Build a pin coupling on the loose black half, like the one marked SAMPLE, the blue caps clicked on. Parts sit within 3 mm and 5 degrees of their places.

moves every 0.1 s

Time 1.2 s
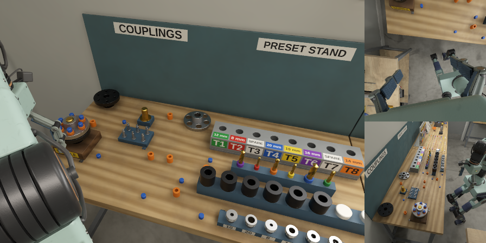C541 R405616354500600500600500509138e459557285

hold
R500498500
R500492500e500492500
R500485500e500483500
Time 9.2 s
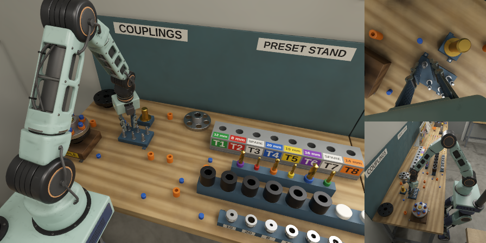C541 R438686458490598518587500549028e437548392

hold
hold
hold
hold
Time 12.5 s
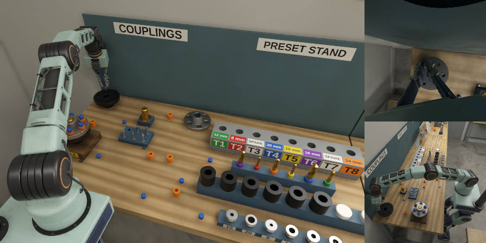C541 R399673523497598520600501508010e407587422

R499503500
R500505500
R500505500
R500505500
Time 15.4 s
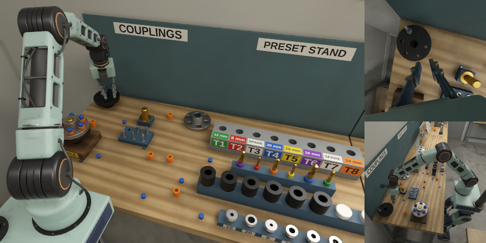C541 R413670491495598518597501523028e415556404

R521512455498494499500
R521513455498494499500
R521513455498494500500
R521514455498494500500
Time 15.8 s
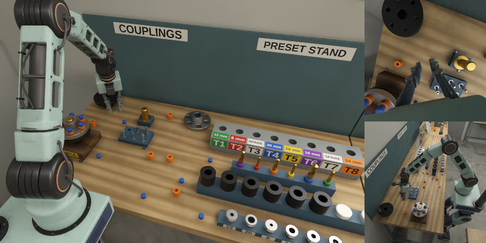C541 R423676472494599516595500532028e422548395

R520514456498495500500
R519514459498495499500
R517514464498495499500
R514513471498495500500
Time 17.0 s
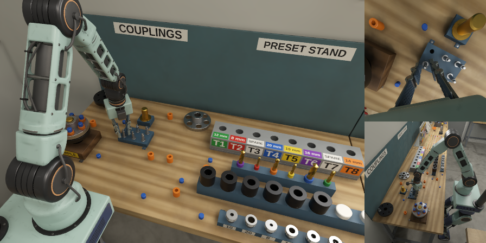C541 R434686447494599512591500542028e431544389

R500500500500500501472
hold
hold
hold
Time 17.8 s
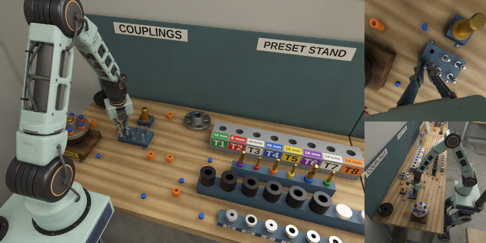C541 R434686447493599512591501542010e431544389

R500482500
R498469502
R495462508500501499500
R486468523500502500500
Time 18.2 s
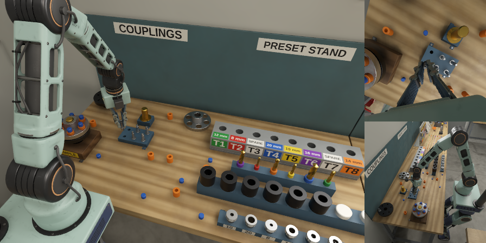C541 R433672450494599513591500541010e428539382

R476479538500503500500
R471489545500503500500
R470494546500504500500
R471496545501504500500
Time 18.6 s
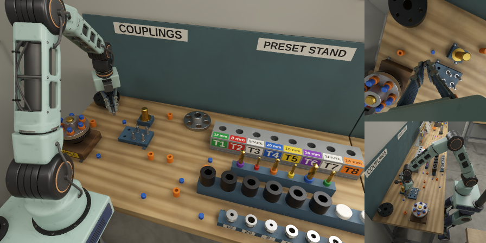C541 R420668469495599512593501536010e422544389

R470497546501503500500
R470499546501503500500
R470501546501503501500
R471502546501503501500
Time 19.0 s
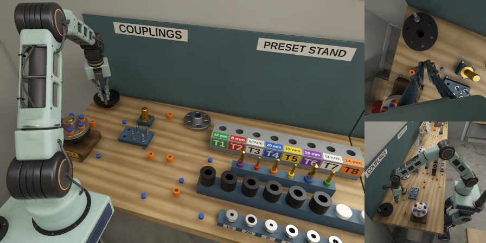C541 R407667489495599512595501532010e415554402

R471502546501503500500
R472504545501503500500
R474505542501503500500
R478506535502503500500
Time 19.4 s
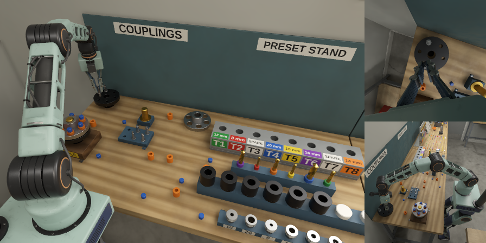C541 R396669505496599511596501528010e409571415

R482506528
R489506519
R494506511
R497504505
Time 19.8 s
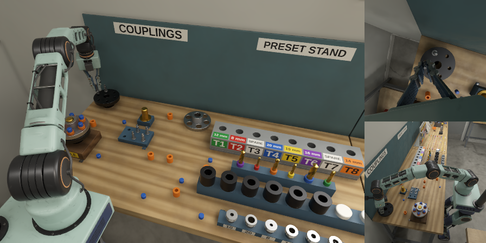C541 R390673514496599513596501527010e405582420

R499501501
hold
hold
hold
R500501500
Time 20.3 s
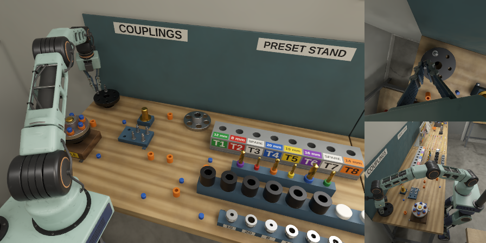C541 R390673514496599513596501527010e405582420

R500502501
R500503501
R500504500
R500505499
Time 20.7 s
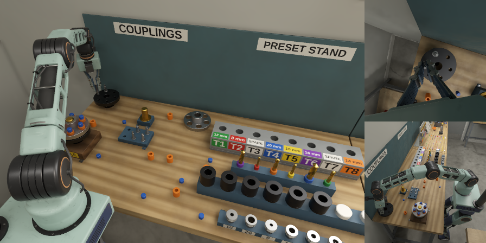C541 R390674515496599513596501527010e405583421

R500505499
R500506500
R500506501
R500505501
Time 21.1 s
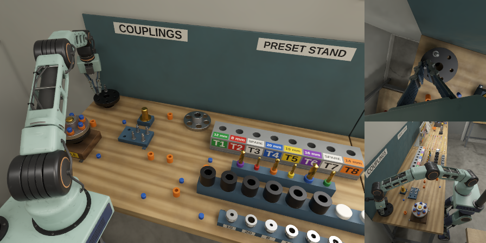C541 R390677514496599513596501527010e405584421

R500504500
R500504500
R500504500
hold
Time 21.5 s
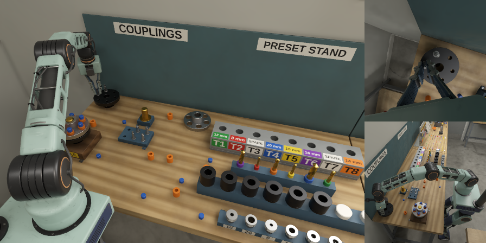C541 R390678514496599513596501527010e405585421

hold
R500501500500500500513
hold
hold
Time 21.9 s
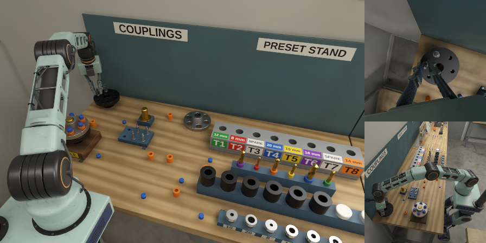C541 R390679514496599513596501527023e405585421

hold
R500498500
R500492501
R501483500
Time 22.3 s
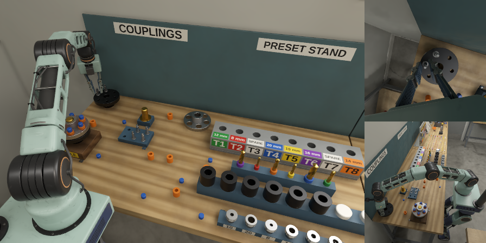C541 R390677515496599513596501527023e405585421

R503471497499500500500
R508465492499499500500
R520475480498498499500
R532489466497497499504e512460479
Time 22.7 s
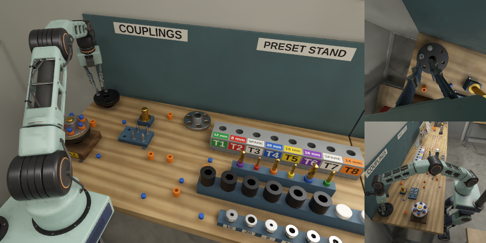C541 R397665508496599511596500529024e408575417

R537498461498497500500e514460476
R537501461498497500500
R538503461497497499500
R537504461497497499500
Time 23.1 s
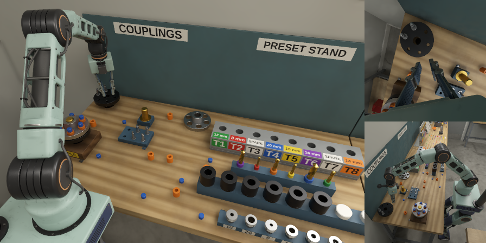C541 R413665491496600509594501533028e415559407

R537506460497497499500
R537507461497498499500
R537508461497498499500
R536509462497497499500
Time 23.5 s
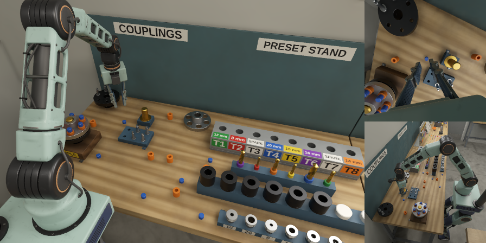C541 R430669474497600506593501537028e422551398

R536512462497497499500
R535515463497498499500
R533519466497498499500
R528522470497497498500
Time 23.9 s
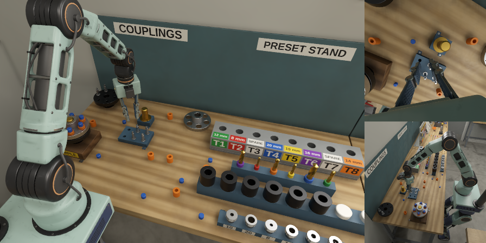C541 R445676459498600502592501540028e429547393

R518526481
R509526492498498499500
R503521497
R501514500
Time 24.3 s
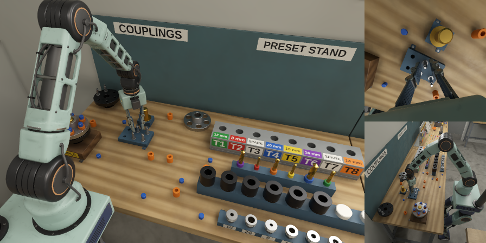C541 R448686455499600500590501543028e432551397

R500507500
hold
hold
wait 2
R500499500500500500472
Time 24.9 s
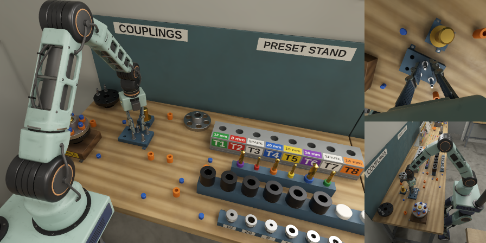C541 R448687455499600500590501543028e432552398

hold
R500500500
hold
hold
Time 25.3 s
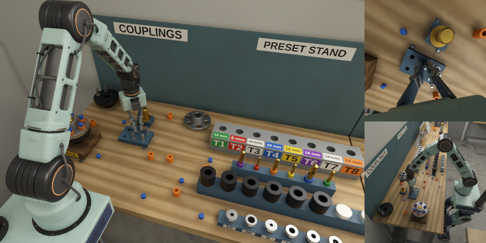C541 R448687455499600500590501543011e432552398

hold
R500499500
R500493500
R500485500
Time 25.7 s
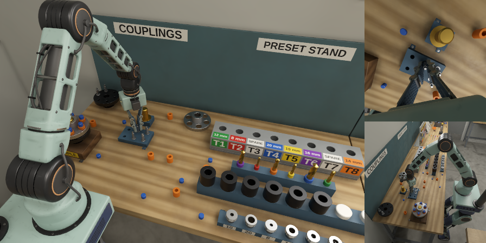C541 R448686455499600500590501543010e432551397

R499473501
R495465505
R482471516
R469482527
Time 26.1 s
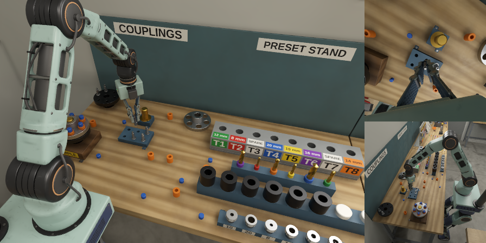C541 R445673458499600500590501543010e429547392

R464491533
R463494534
R462496534
R462497534
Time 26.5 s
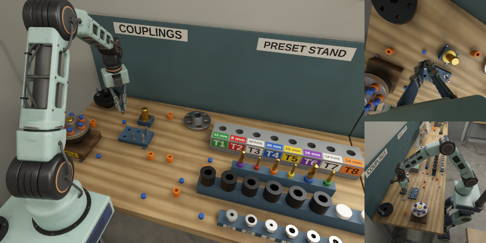C541 R428670473500600499590501543010e422552399

R462498534
R462499534
R462500534
R463500534
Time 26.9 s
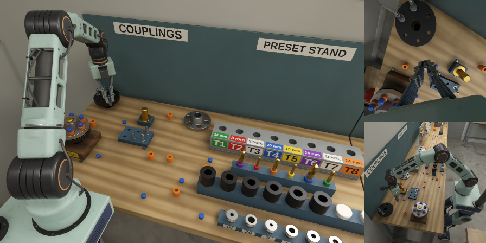C541 R411669487500600499590501543010e415561409

R465502532
R468504529
R474504524
R479505519
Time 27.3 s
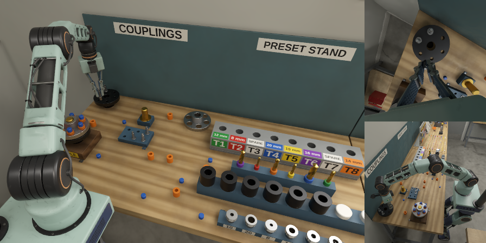C541 R397670500500600499590501543010e408575417

R487506512
R493506507
R497503503
hold
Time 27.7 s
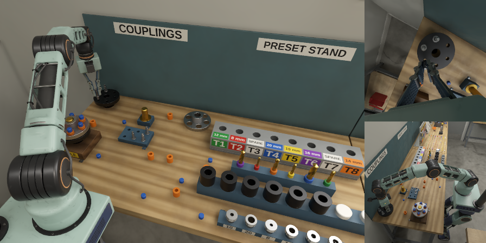C541 R393673504499600499590501543010e406581420

hold
hold
R501501500
R500502501
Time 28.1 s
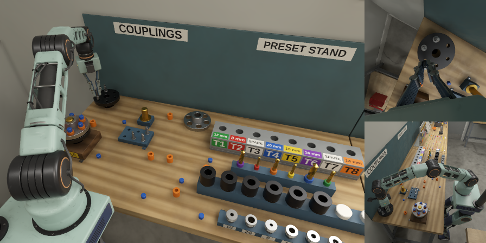C541 R393673504499600500590501543010e406580420

R500503501
R500504500
R500505500
R500505500
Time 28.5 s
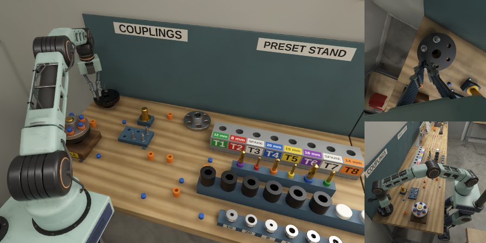C541 R393675504499600499590501543010e406581420

R500505500
R500507501
R500505500
R500504500
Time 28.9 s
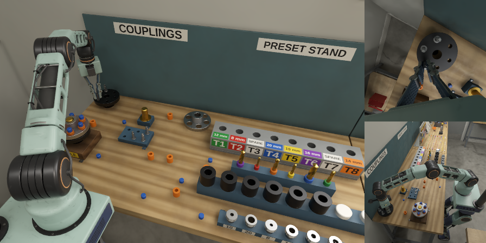C541 R393677504499600499590501543010e406582420

R500504501
R500505501
R500504501
R500502500
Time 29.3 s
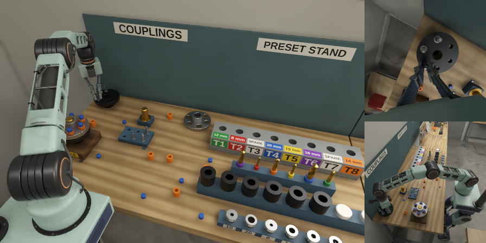C541 R393679504499600499590501543010e406583421

hold
hold
R500502501500500500513
hold
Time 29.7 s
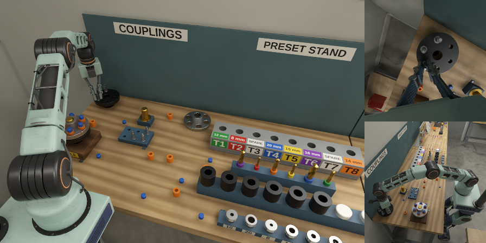C541 R393679504499600500590501543018e406583421

R500501500
hold
R500495500
R500488500
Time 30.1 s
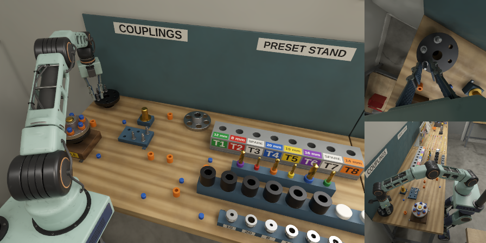C541 R393678504499600500590501543023e406583421

R501478499500501500500
R504468497500504500500
R513467490501506501500
R525473480502507501500
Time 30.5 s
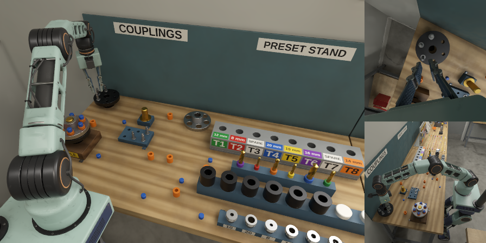C541 R397665501499600501593501537024e408575417

R535483472502508501504e512458474
R538491469501509500500e512462473
R539498468501509500500e514469476
R539502468501508500500
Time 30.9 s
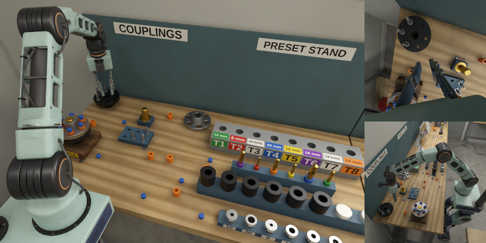C541 R414662487498600504597501524028e414557405

R539505468501508501500
R538507469501509500500
R538508469501509500500
R537509469501508500500
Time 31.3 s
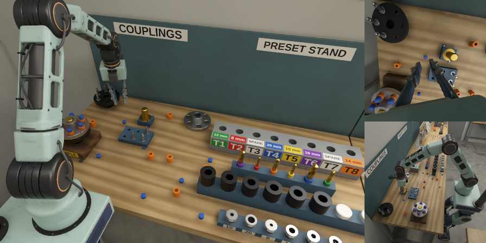C541 R431665474498600507599501511028e420549396

R539511469502508500500
R539512469502509500500
R537513470501509500500
R537515470501509500500
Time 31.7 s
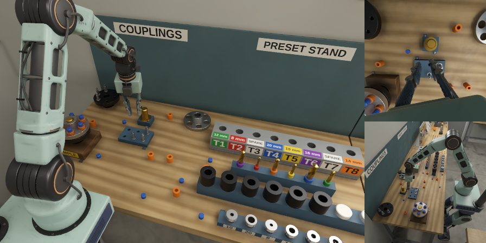C541 R448670460499599511600501498028e427544389

R534518472502508499500
R529521476502508499500
R519524484501508500500
R509526493501507500500
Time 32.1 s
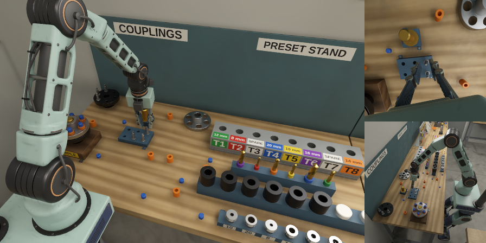C541 R459680451501599513599501485028e433545389

R502523499501504499500
R499515500
R499509500
hold
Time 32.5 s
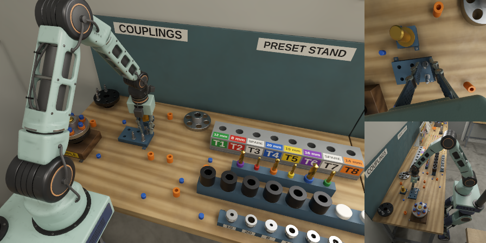C541 R459687451502599514599500483028e434548392

hold
hold
R499500500500500500472
hold
R500500500
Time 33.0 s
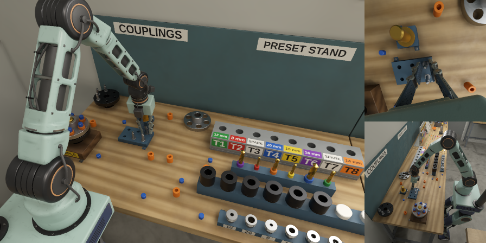C541 R459687451502599514599500483018e434548393

hold
hold
hold
R500498500
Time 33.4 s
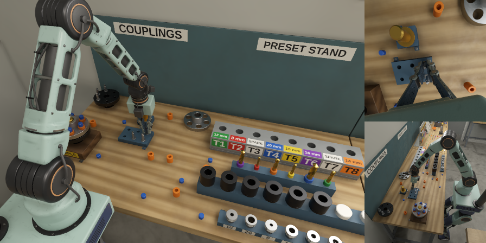C541 R459687451502599514599500483010e434548393

R500492500
R500484500
R499473501
R497466505
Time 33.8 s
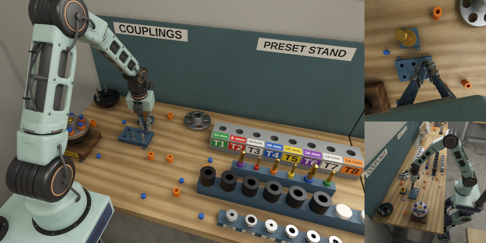C541 R459680452502599514599501483010e432544389

R487472519
R476484533
R471492541499500500500
R470494542
